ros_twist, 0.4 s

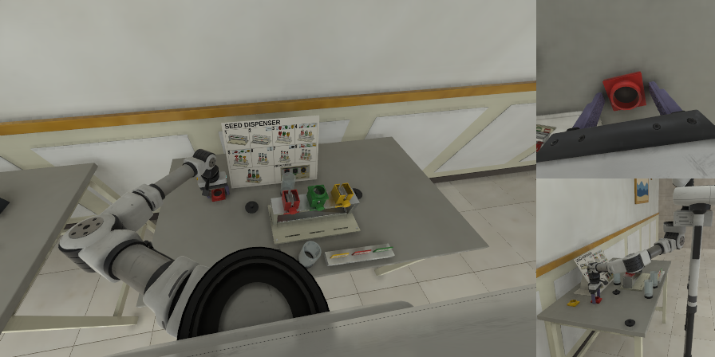R 723 150 16, 0 0 -100, -8 100 0, 78. Base. Head -8 52. Camera 244 -11 707, 61 -9 -79, -15 -99 0

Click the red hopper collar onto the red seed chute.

twist: {linear: {x: 0.000, y: 0.000, z: -0.004}, angular: {x: 0.00, y: 0.00, z: 0.00}}
gripper: {position: 0.050}
cmd_vel: {linear: {x: 0.000, y: 0.000}, angular: {z: 0.000}}
head: {pan: 0.00, tilt: 0.00}
